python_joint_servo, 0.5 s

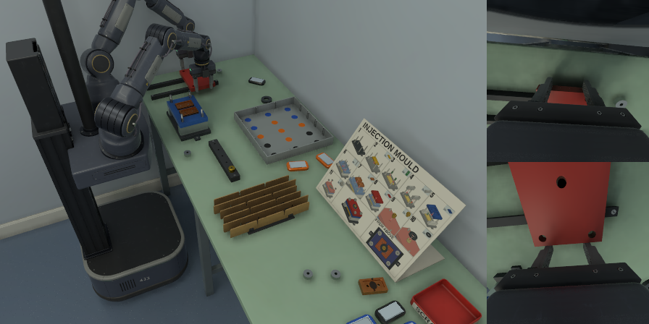R joints -46 78 -14 52 -1 63 -48, 496 190 34, 0 0 -100, 100 1 0, 60. L joints 11 41 -16 87 -11 45 75, 494 390 34, 0 0 -100, 100 1 0, 60. Torso joints 502. Base. Camera 3 -1388 1058, 30 68 -67, 92 -40 0
right.servo_j([-0.810, 1.369, -0.244, 0.910, -0.022, 1.108, -0.838])
right.gripper.move(0.060)
left.servo_j([0.195, 0.713, -0.284, 1.526, -0.191, 0.790, 1.308])
left.gripper.move(0.060)
torso.move(0.502)
base.move(0.000, 0.000, 0.000)

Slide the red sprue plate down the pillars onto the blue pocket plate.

right.servo_j([-0.819, 1.402, -0.240, 0.849, -0.020, 1.137, -0.820])
left.servo_j([0.167, 0.715, -0.288, 1.541, -0.191, 0.783, 1.335])
